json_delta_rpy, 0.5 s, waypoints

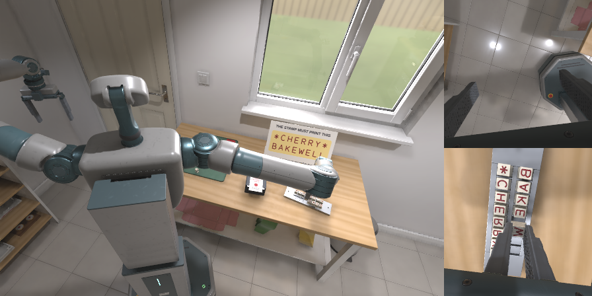R 108 -829 70, 0 0 -100, -79 62 0, 18. L 475 438 457, 0 0 -100, 0 -100 0, 128. Base. Camera -543 -174 1112, 72 -16 -67, -18 -98 4

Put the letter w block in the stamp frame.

{"right": {"position": {"x": 0.1, "y": -0.4, "z": -3.3}, "rotation": {"roll": -0.3, "pitch": 0.1, "yaw": 0.0}, "grip": 0.00}, "left": {"position": {"x": 0.1, "y": 0.5, "z": 0.1}, "rotation": {"roll": -0.1, "pitch": -0.1, "yaw": 0.0}}, "base": {"forward": 0.0, "left": -0.1, "turn_left": 0.0}}
